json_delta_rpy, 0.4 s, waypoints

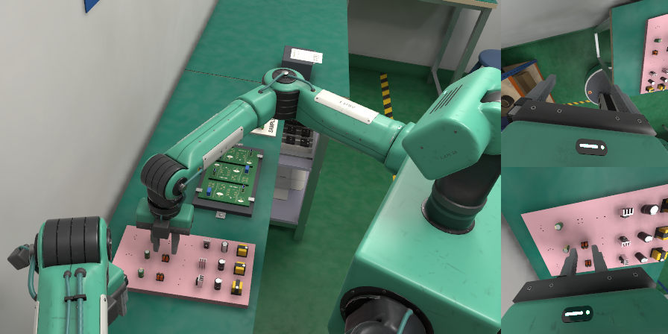R 537 69 60, 0 0 -100, -91 -41 0, 29. L 440 376 223, 0 0 -100, 0 -100 0, 110. Camera 109 632 915, 31 -69 -65, -86 -49 11

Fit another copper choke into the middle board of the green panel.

{"right": {"position": {"x": -0.2, "y": 0.3, "z": -31.2}}, "left": {"position": {"x": -0.3, "y": 0.5, "z": 0.0}, "rotation": {"roll": 0.0, "pitch": -0.1, "yaw": 0.0}}}
